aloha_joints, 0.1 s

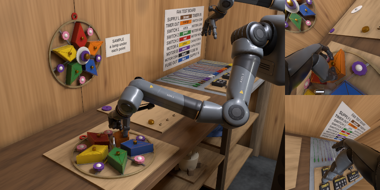R joints 97 38 -68 80 -112 82 -117, 604 54 343, 0 0 -100, 100 0 0, 96, tips 17 -13 122, 29 106 123, 6 107 125, -18 107 121. L joints -28 22 64 101 65 -77 -45, 170 685 48, 6 2 -100, -97 -22 -6, 12, tips 17 -26 107, 26 -65 109, 6 -44 68, -13 -41 61. Torso joints 675. Base. Camera -774 895 586, 89 -28 -36, -30 -95 0
[-0.497, 0.378, 1.123, 1.769, 1.130, -1.348, -0.784, 0.12, 0.017, -0.026, 0.107, 0.026, -0.065, 0.109, 0.006, -0.044, 0.068, -0.013, -0.041, 0.061, 1.694, 0.668, -1.191, 1.395, -1.951, 1.440, -2.050, 1.00, 0.017, -0.013, 0.122, 0.029, 0.106, 0.123, 0.006, 0.107, 0.125, -0.018, 0.107, 0.121, 0.675, 0.000, 0.000, 0.000]

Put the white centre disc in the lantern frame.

[-0.502, 0.385, 1.129, 1.787, 1.137, -1.363, -0.770, 0.17, 0.017, -0.023, 0.107, 0.026, -0.070, 0.109, 0.006, -0.044, 0.074, -0.013, -0.040, 0.066, 1.694, 0.669, -1.191, 1.396, -1.951, 1.439, -2.050, 1.00, 0.017, -0.013, 0.122, 0.029, 0.106, 0.124, 0.006, 0.107, 0.125, -0.018, 0.107, 0.121, 0.675, 0.000, 0.000, 0.000]
